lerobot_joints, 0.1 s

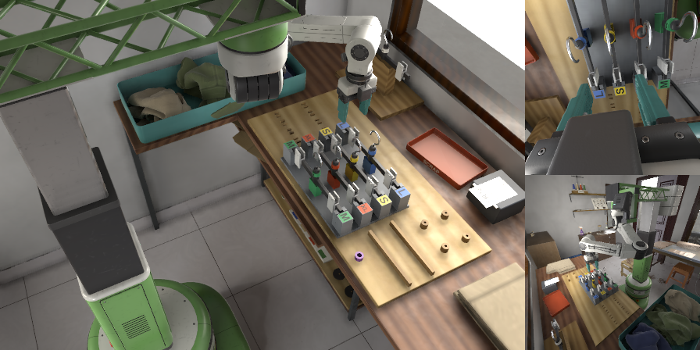R joints -74 72 91 122 -74 -98 43, 664 71 257, 0 0 -100, -100 0 0, 60. Torso joints 558. Base. Camera -27 -802 1223, 28 60 -75, 90 -44 -2
{"j1.pos": -74.4, "j2.pos": 72.0, "j3.pos": 91.3, "j4.pos": 122.2, "j5.pos": -74.1, "j6.pos": -98.2, "j7.pos": 42.9, "grip.pos": 64, "t1.pos": 557.9, "forward.pos": 0.0, "left.pos": 0.0, "turn_left.pos": 0.0}

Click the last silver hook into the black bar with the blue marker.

{"done": true}
